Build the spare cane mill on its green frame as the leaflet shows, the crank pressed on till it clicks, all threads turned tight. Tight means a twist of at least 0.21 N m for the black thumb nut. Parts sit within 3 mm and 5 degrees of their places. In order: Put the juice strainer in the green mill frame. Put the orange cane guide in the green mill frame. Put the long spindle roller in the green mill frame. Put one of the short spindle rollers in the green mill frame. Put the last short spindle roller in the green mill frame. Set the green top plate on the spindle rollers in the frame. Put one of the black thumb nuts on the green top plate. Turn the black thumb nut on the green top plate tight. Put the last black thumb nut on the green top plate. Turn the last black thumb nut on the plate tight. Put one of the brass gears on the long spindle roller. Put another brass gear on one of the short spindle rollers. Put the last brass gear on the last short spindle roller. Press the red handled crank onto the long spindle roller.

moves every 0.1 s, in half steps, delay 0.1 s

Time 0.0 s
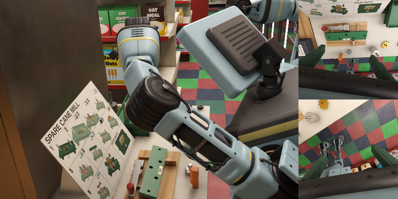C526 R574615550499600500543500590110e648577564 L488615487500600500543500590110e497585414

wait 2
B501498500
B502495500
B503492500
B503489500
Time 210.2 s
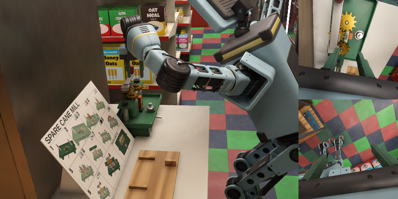C526 R592615705499600500542500591110e666577720 L478631573499600501598501482044e513608513

L584490446e542510436
L584498446e547510438
L581500448e551506441
L570500456e548504449
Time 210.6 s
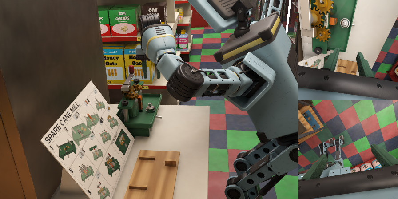C526 R592616705499600500542500591110e666577720 L496629561499600501598501482044e522610500

L551500467e539502463
L531502479e525502478
L515502491
hold
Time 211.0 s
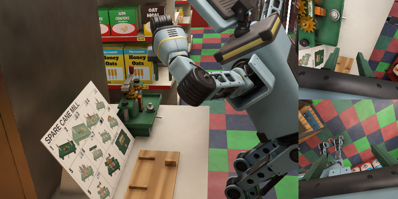C526 R592615705499600500542500591110e666577720 L506629555500600501598500482044e530611491

hold
hold
hold
hold
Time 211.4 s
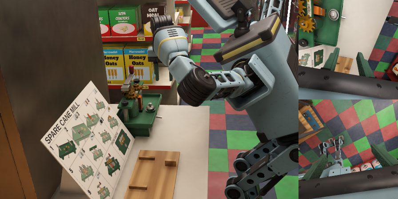C526 R592615705499600500542500591110e666577720 L506629555500600500598500482044e530611491

hold
hold
hold
hold
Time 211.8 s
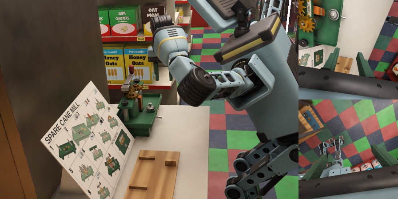C526 R592615705499600500542500591110e666577720 L506629555500600500598500482044e530611491

done
